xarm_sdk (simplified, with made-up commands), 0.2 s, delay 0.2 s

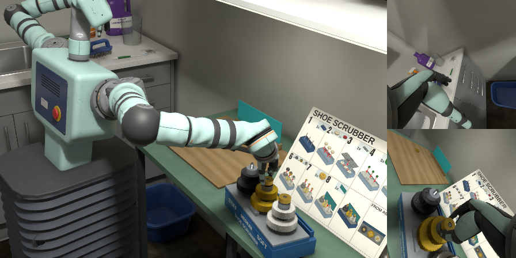R 298 -583 173, 0 0 -100, 96 26 0, 15, tips 13 21 104, 13 62 105, 5 37 63. L 380 449 343, 0 0 -100, -76 -64 0, 81, tips 13 10 103, 18 -89 104, 3 -90 105. Base. Camera -543 -1285 862, 57 69 -45, 78 -63 2
right.set_servo_cartesian([298.4, -583.4, 172.6, 179.9, 0.2, 105.2])
right.set_gripper_position(162)
right.move_thumb(12.7, 21.3, 104.3)
right.move_index(12.9, 61.7, 105.1)
right.move_middle(5.0, 36.9, 62.6)
left.set_servo_cartesian([379.7, 449.5, 343.2, 180.0, 0.1, -49.8])
left.set_gripper_position(850)
left.move_thumb(12.7, 10.3, 103.3)
left.move_index(17.8, -89.0, 104.3)
left.move_middle(3.4, -89.5, 105.2)
base.move(0.0, 0.0, 0.0)

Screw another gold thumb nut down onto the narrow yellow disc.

right.set_servo_cartesian([299.3, -581.5, 172.7, 180.2, 0.1, 85.9])
right.set_gripper_position(0)
right.move_thumb(15.9, 48.3, 94.1)
right.move_index(15.9, 34.1, 95.9)
right.move_middle(5.1, 36.9, 58.0)
left.set_servo_cartesian([380.0, 449.9, 342.9, 180.0, 0.0, -49.8])
base.move(-0.1, -0.1, 0.0)
